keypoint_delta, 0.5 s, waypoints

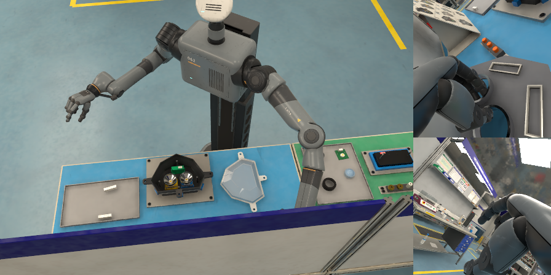R -606 1213 944, -47 62 -63, -37 -79 -50, 44, tips 17 5 124, 27 87 125, 6 44 75, -13 40 67. L 146 1386 443, -2 100 0, 100 2 -3, 17, tips 16 -30 123, 25 -64 124, 6 -64 124, -13 -42 57. Base. Camera 2322, -2 82 57, 100 2 0

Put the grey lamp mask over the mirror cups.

R500500500501504503498497498t500500500i500500500m500500500r500500499 L424467576485499502515500500t504472489i499515495m500513494r500500500 B500500500
